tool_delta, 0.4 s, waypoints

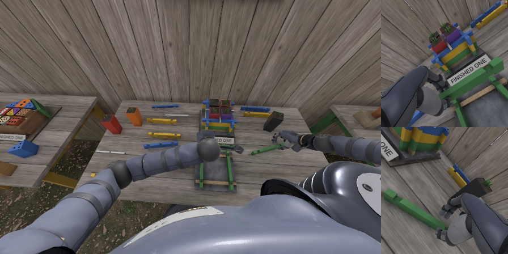R 493 644 336, 0 100 0, -26 0 96, 27, tips 15 26 124, 24 68 125, 6 68 125, -10 40 66, -21 39 59. L 84 552 282, 3 100 5, -6 5 -100, 9, tips 15 -34 124, 23 -58 125, 7 -58 125, -10 -43 56, -22 -42 51. Base. Camera 701, 0 82 58, 100 0 0

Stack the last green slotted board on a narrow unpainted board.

R501501500500500500499t500500500i500500500m500499500r500500499l500500500 L508502558500501500491t502485495i498509497m499508497r500500500l501501501 B500500500
